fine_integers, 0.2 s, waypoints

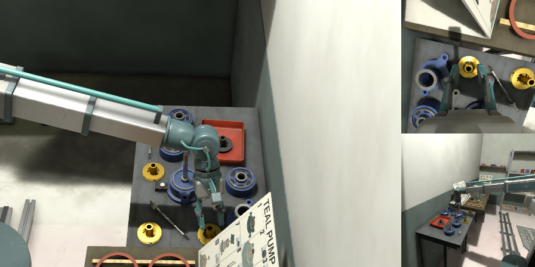R 826 -155 26, 10 -39 -92, -97 -24 0, 39. Base. Camera 745 -977 1252, 3 68 -73, 100 0 4
82551,-15480,2591,22487,-17528,4775,3866,0,0,0

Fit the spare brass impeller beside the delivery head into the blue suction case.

82575,-15490,2649,22650,-17345,4809,3866,0,0,0
